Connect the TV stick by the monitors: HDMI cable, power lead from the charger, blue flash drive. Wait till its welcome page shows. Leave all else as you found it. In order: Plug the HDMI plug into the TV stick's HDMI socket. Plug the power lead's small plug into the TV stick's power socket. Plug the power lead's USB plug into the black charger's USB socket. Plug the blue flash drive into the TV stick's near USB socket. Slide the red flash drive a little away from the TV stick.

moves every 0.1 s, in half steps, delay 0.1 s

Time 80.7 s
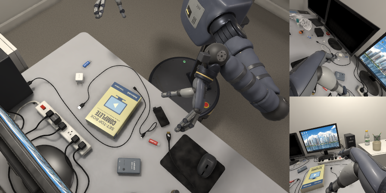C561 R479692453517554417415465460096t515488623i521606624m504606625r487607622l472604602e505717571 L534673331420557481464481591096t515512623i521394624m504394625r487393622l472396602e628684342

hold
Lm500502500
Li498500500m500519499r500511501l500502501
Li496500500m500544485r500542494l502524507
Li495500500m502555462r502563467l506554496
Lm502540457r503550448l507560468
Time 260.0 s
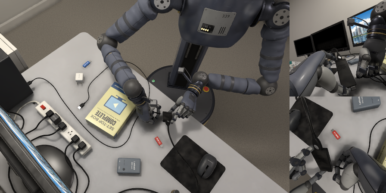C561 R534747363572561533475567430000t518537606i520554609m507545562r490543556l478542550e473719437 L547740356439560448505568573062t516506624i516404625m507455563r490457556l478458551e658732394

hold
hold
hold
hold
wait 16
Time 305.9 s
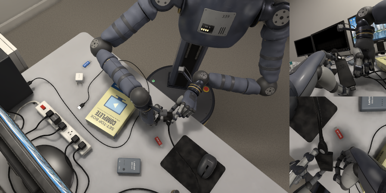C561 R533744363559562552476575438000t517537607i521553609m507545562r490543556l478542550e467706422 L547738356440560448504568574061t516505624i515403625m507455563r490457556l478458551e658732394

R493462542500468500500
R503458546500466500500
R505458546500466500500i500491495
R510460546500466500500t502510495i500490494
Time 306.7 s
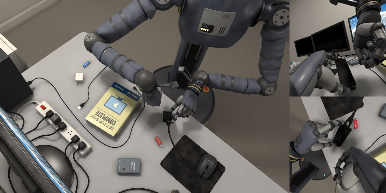C561 R536728383527562574508575434000t516537607i519554609m507545562r490543556l478542550e464698417 L547738356440560448504568574061t516505624i515403625m507455563r490457556l478458551e658732394

R544478536500470500500t503514492i503486490e511482460
R535482530500478500500t504516491i504485489e511482465 Lt500467500
R527486523502482499500t503512494i502488492e512490474
R515494512t503508496i502492495
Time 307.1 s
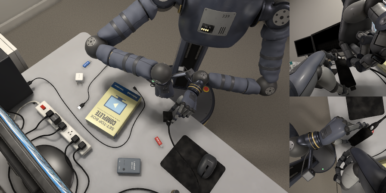C561 R544724391511562577521575437000t516537607i519554609m507545562r490543556l478542550e467695409 L547738356440560448504568574061t516505624i515403625m507455563r490457556l478458551e658732394

hold
hold
hold
hold
hold
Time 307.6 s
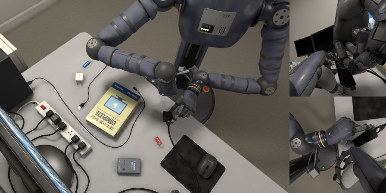C561 R545724392509562578523575438000t517537607i520554610m507545562r490543556l478542550e467695409 L547738356440560448504568574061t515505624i515403625m507455563r490457556l478458551e658732394

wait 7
R484506486498512501500
R467516474498524501500
R458520467499530498500
R455522462499532498500
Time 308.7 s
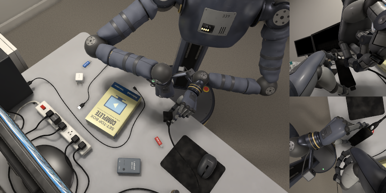C561 R541726388518562576516575435000t517537607i520554610m507545562r490543556l478542550e463694415 L547738356440560448504568574061t515505624i515403625m507455563r490457556l478458551e658732394

R457524461498534501500
R459524462498534501500
R471526461497534499500
R482532460497534499500
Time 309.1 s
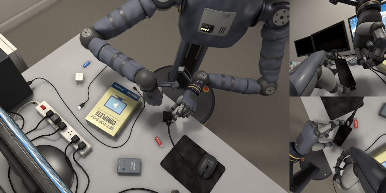C561 R533731379537563568499574433000t517537607i520554610m507545562r490543556l478542550e459693422 L547738356440560448504568574061t515505624i515403625m507455563r490457556l478458551e658732394

R492536460500532500500
R496536460500534500500
R499536461498534501500
R499534461497532499500
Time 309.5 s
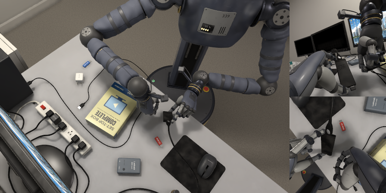C561 R531739369554563556482574435000t517537607i520554610m507545562r490543556l478542550e460695423 L547738356440560448504568574061t515505624i515403625m507455563r490457556l478458551e658732394

R500530467497528499500
R504524472498524501500
R513516483498516501500
R518506491500508500500
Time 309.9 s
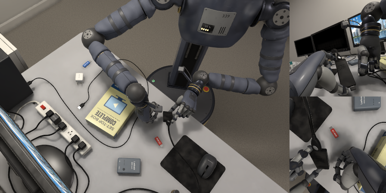C561 R532745362564563544470573439000t517537607i520554610m507545562r490543556l478542550e462698422 L547738356440560448504568574061t515505624i515403625m507455563r490457556l478458551e658732394

R512500497
R504500500
hold
hold
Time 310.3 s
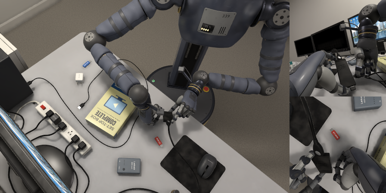C561 R535746361565563543468573440000t517537607i520554610m507545562r490543556l478542550e463699421 L547738356440560448504568574061t515505624i515403625m507455563r490457556l478458551e658732394

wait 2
R500496500499502503500
R499494498501502506500
R500496500
R503498501
